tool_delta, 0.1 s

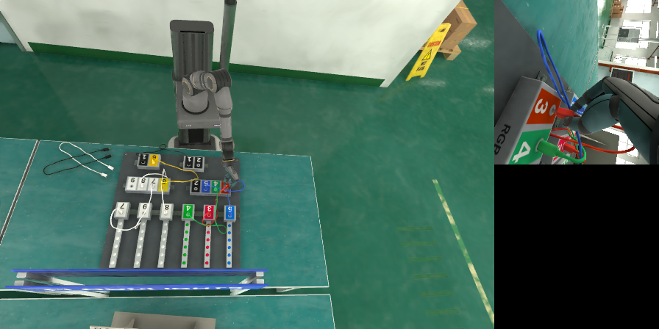R 94 1299 551, -40 70 -59, 83 1 -55, 3, tips 12 29 104, 13 49 106, 5 38 53. Base. Camera 1366, 13 88 46, 99 -15 0

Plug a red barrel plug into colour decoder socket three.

R502499502517501516497t503513495i502485494m500500500 B500500500
